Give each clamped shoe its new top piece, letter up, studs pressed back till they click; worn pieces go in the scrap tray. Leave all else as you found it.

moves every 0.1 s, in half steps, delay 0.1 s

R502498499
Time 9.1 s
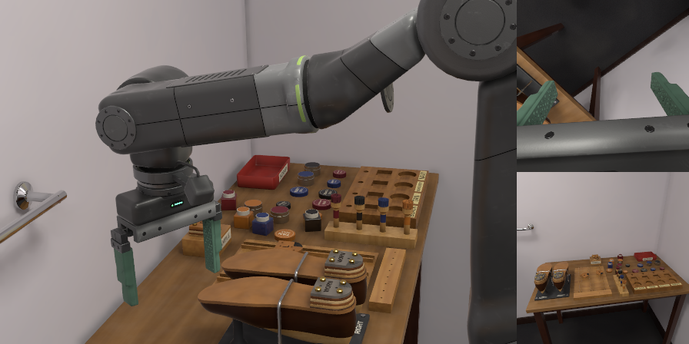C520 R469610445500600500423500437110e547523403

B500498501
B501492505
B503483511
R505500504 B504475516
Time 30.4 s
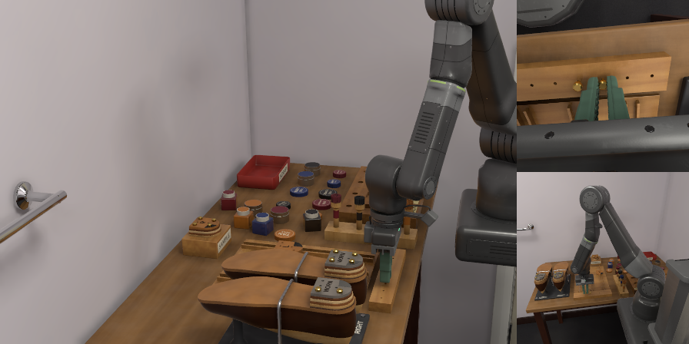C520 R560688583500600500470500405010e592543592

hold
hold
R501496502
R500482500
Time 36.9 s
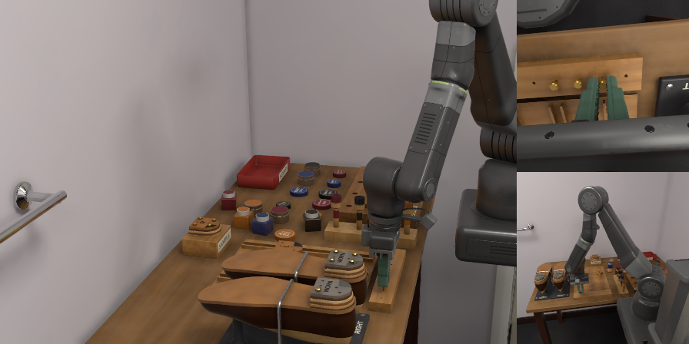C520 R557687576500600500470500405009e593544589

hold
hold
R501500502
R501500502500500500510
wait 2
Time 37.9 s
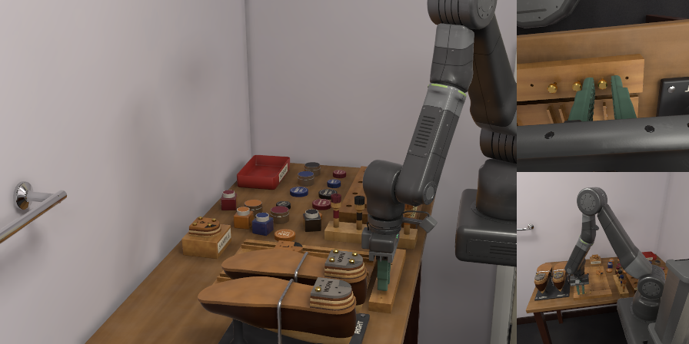C520 R557688576500600500470500405019e593544589

R500480500
R498460497
R492430488
R484408477
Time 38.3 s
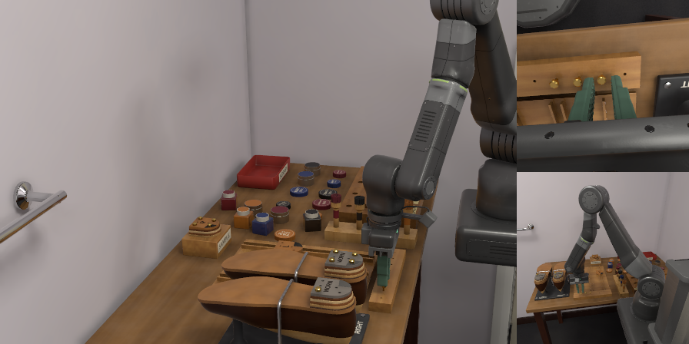C520 R557682575500600500470500405019e597540594

R476404465
R471412454
R460414438
R447416423
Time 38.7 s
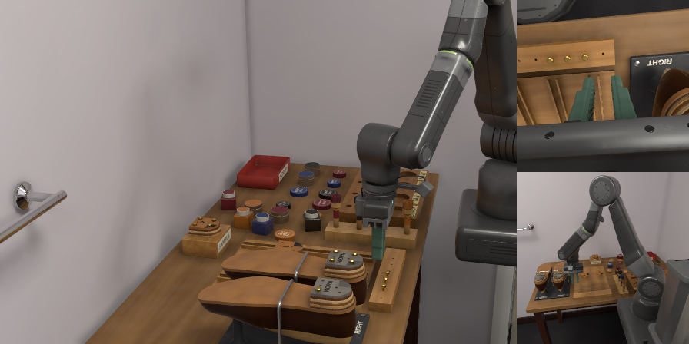C520 R551662567500600500470500405019e604534599

R438428409
R432446398
R429468393
R425484391
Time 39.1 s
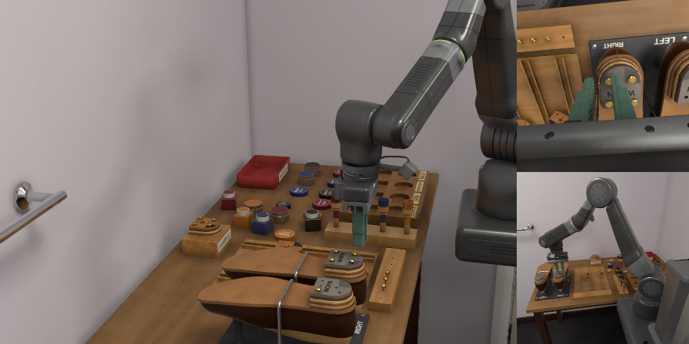C520 R538648546500600500470501405019e599540591

R425496391
R430504395
R448526421
R468544454
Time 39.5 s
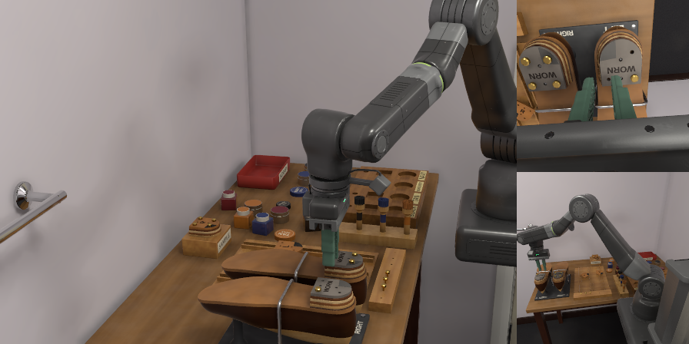C520 R522648523501600501470501405019e588556576

R486542480
R497528495
R501512502
hold
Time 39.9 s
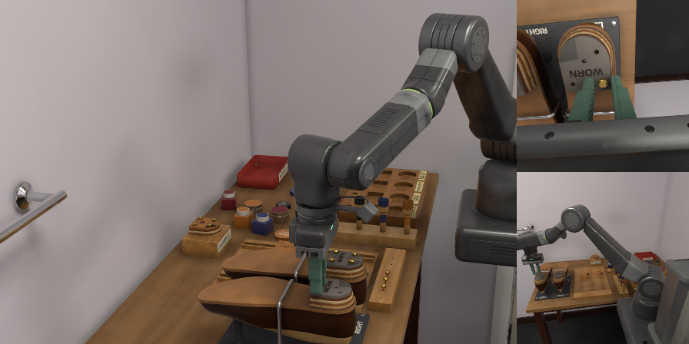C520 R519656519500600500470500405019e586561573

hold
R501498502498500501481
hold
R501498502500500500500
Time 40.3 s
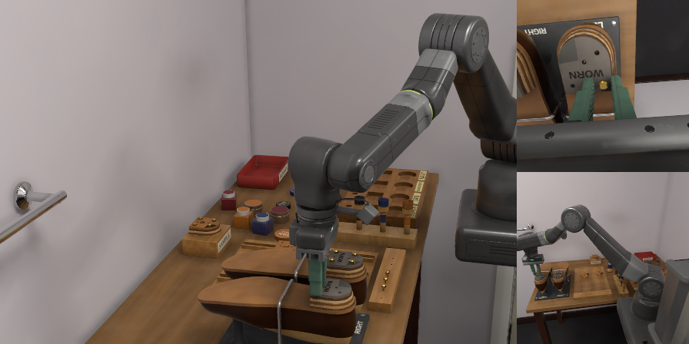C520 R519656519500600500470500405019e586561573

hold
hold
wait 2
R503488501
R503474501
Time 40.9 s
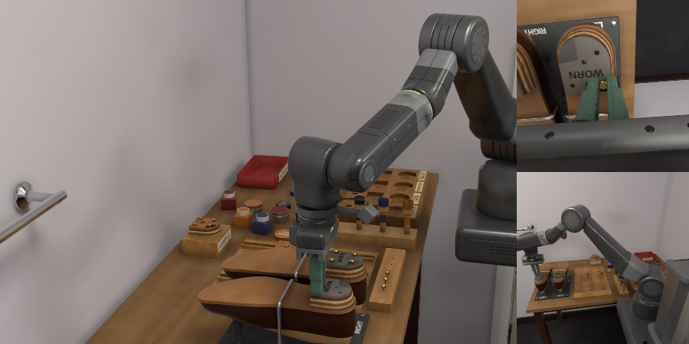C520 R519656519500600500470500405009e586561573

R501452502
R506446508
R518448534
R538456566
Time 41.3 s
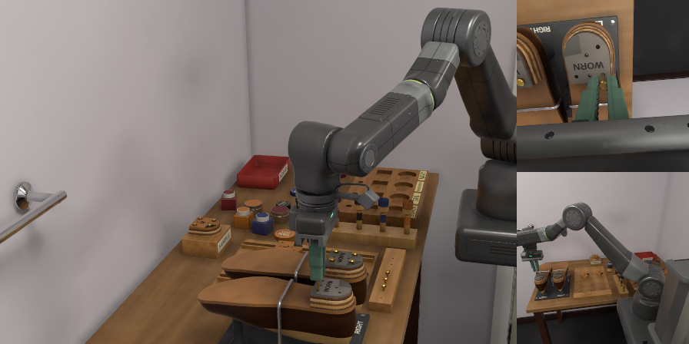C520 R520647520500600500470500405009e589555577

R556474600
R568496620
R572512630
R571522628
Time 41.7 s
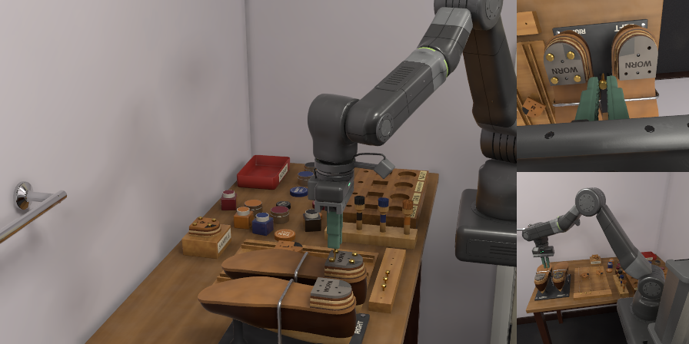C520 R532643542500600499470499405009e599539593

R570534627
R571544624
R568554620
R566560617
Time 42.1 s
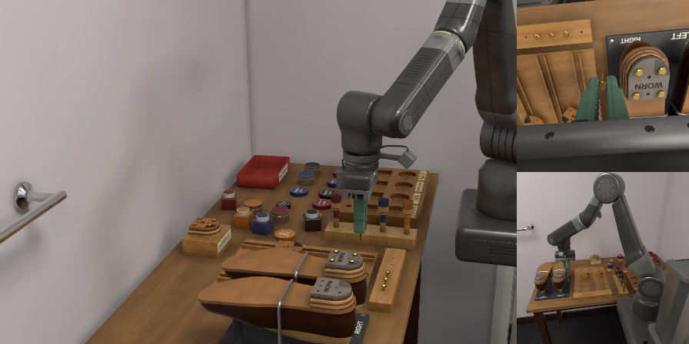C520 R547652569500600499470499405009e607531606

R563566617
R565568616
R560570609
R553570595
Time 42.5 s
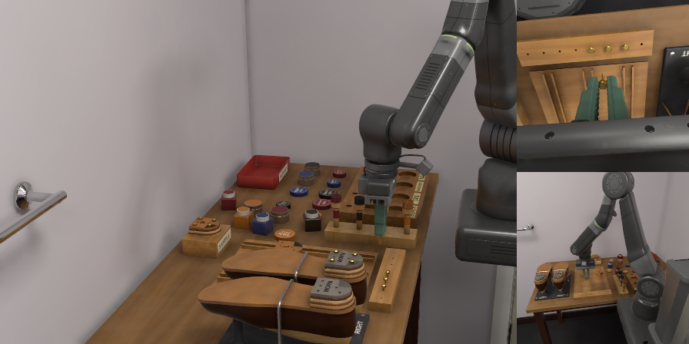C520 R560666593500600500470500405009e606529611

R536562563
R517548532
R505528511
hold
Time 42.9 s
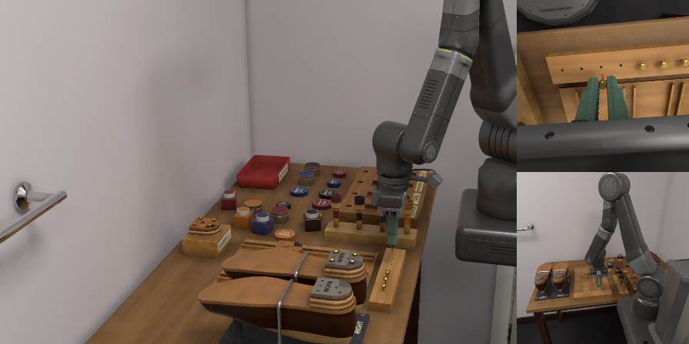C520 R567678605500600500470500405009e599533608

hold
hold
R501504502
R500512500
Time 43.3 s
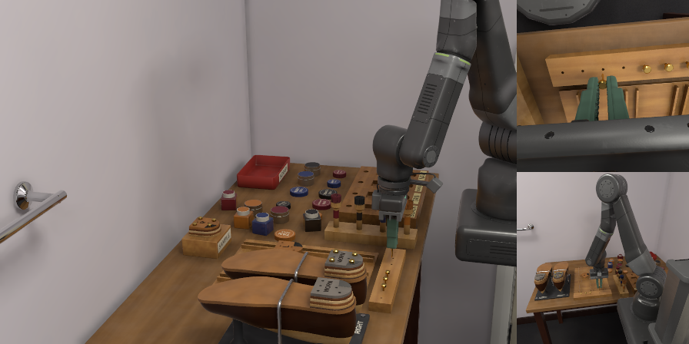C520 R567679605500600500470500405009e598534608

R500518500
R498520501
R499522503
R501524502
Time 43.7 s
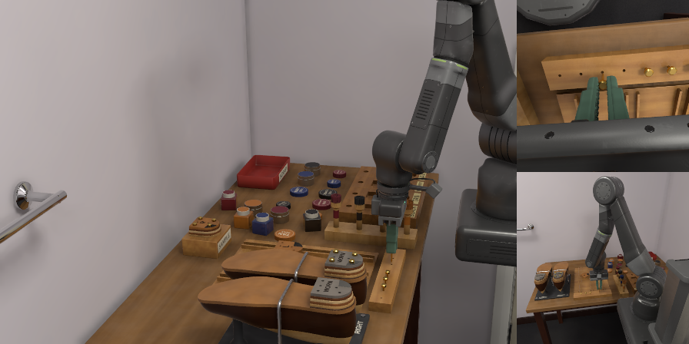C520 R566683605500600500470500405009e594537605

R503522501
R501518502
R501510502
R501504502
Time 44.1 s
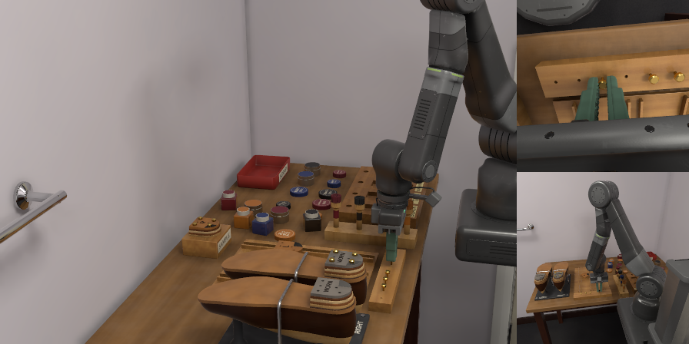C520 R566688605500600500470500405009e590540602

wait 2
R501498502500500500540
R501498502500500500540
R501498502500500500540
R501500502500500500540
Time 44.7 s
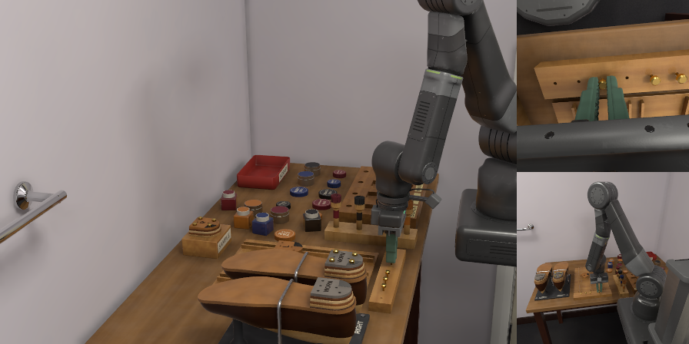C520 R566688605500600500470500405011e590540602

R501500502500500500540
R501500502500500500532
hold
hold
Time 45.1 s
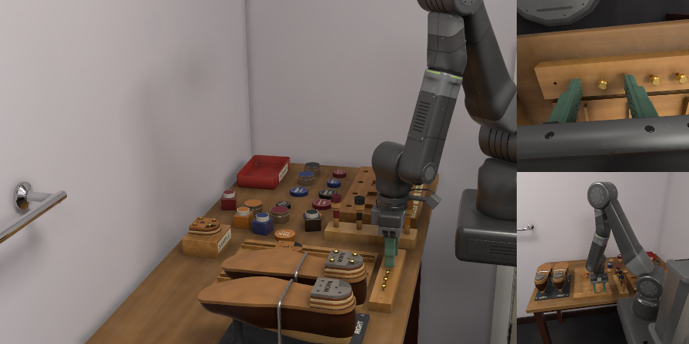C520 R566688605500600500470500405065e590540602

hold
hold
R500496500
R499480498
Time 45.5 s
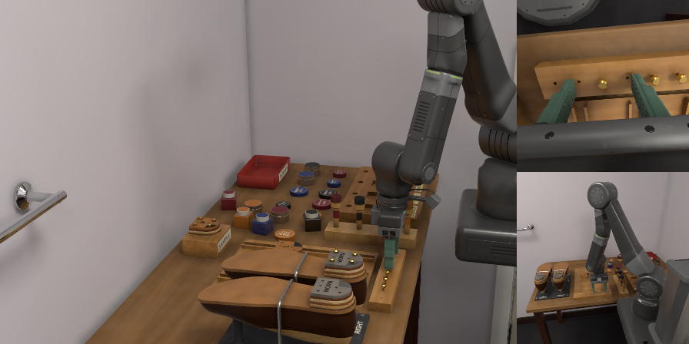C520 R566688605500600500470500405065e590540602

R498462494
R489438474
R476422451
R463418426
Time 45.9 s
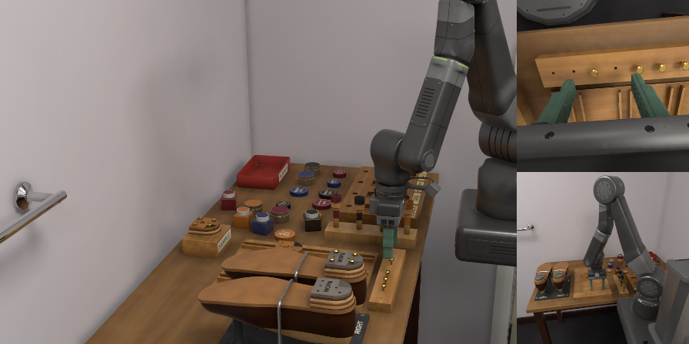C520 R563676599500600500470500405065e601533607

R455422410
R451428400
R448430400
R449438397
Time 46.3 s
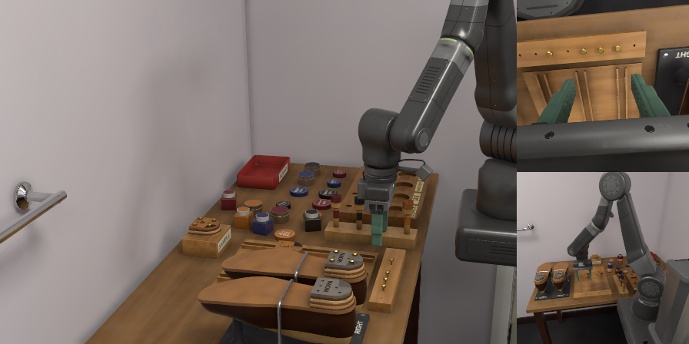C520 R553660578500600501470501405065e607531606

R446448394498500501500
R444460390
R442470387
R442480384
